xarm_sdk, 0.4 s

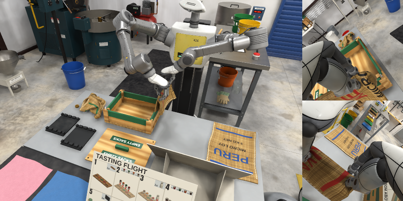R 644 -49 260, 0 2 -100, -1 100 2, 0, tips 17 42 134, 25 58 136, 5 57 137, -11 51 131. L 512 -57 261, 0 -2 -100, -2 100 -2, 3, tips 16 -36 135, 26 -55 136, 6 -57 137, -12 -53 132. Base. Camera 1535 186 918, -76 -25 -60, -33 94 2
right.set_servo_cartesian([643.5, -48.9, 260.4, 179.0, 0.0, -179.2])
right.set_gripper_position(0)
right.move_thumb(17.1, 42.1, 134.3)
right.move_index(25.4, 58.3, 136.0)
right.move_middle(5.2, 56.6, 137.3)
right.move_ring(-11.5, 51.4, 131.1)
left.set_servo_cartesian([511.5, -57.1, 261.4, -179.0, 0.1, -179.0])
left.set_gripper_position(26)
left.move_thumb(16.1, -36.2, 134.5)
left.move_index(25.8, -54.5, 135.9)
left.move_middle(5.6, -56.5, 137.1)
left.move_ring(-11.5, -53.4, 132.3)
base.move(0.0, 0.0, 0.0)

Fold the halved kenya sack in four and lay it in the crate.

right.set_servo_cartesian([646.0, -45.7, 224.3, 179.1, 0.0, -179.2])
right.move_thumb(24.1, 88.1, 106.4)
right.move_index(19.4, 30.8, 121.7)
right.move_middle(5.4, 37.7, 127.0)
left.set_servo_cartesian([514.8, -53.8, 224.7, -179.0, 0.0, -179.0])
left.set_gripper_position(0)
left.move_thumb(23.1, -85.0, 107.3)
left.move_index(16.8, -25.6, 119.9)
left.move_middle(5.0, -38.6, 126.7)
left.move_ring(-11.4, -51.4, 131.4)
base.move(0.0, 0.1, 0.0)
